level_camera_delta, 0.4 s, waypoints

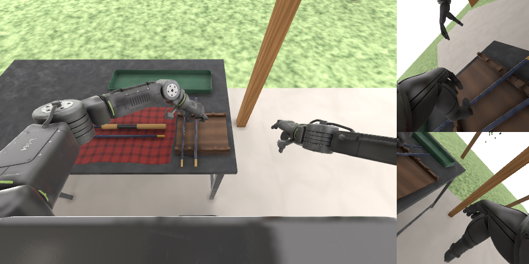R 296 553 303, 0 100 0, -1 0 100, 81, tips 13 -10 103, 18 89 104, 3 90 105, -11 90 102, -24 88 86. L -11 589 401, 0 100 0, -100 0 -1, 12, tips 14 -22 91, 15 -57 91, 5 -37 62, -8 -34 55, -18 -33 50. Base. Head 0 59. Camera 664, 0 86 51, 100 0 0

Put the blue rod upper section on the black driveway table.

R500500500500500500500t500500500i500500500m500500500r500500500l500500500 L499554499500502499499t500500500i500500500m500500499r500500500l500500500 B500500500
